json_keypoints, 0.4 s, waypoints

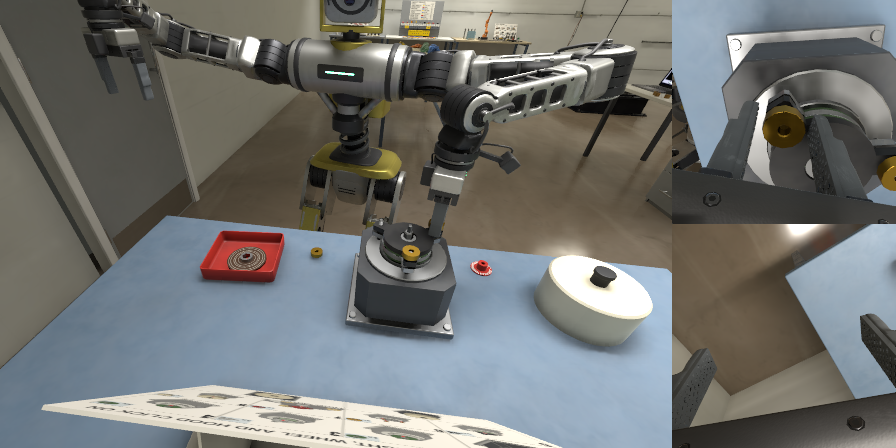R 351 -420 331, 0 0 -100, 7 100 0, 110. L 357 298 169, 1 0 -100, 100 -6 1, 39. Base. Camera 875 290 498, -77 -29 -57, -37 93 2
{"right": {"points": [351.0, -420.6, 451.4, 345.8, -485.2, 331.3, 355.3, -355.5, 331.5]}, "left": {"points": [355.9, 298.8, 289.1, 386.0, 296.7, 169.3, 327.4, 300.0, 168.9]}, "base": [0.0, 0.0, 0.000]}

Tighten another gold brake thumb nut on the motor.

{"right": {"points": [351.0, -420.5, 451.8, 345.8, -485.1, 331.7, 355.3, -355.4, 331.9]}, "left": {"points": [355.9, 298.4, 289.1, 374.4, 321.1, 169.1, 338.4, 274.8, 169.1]}, "base": [0.1, -0.1, 0.000]}
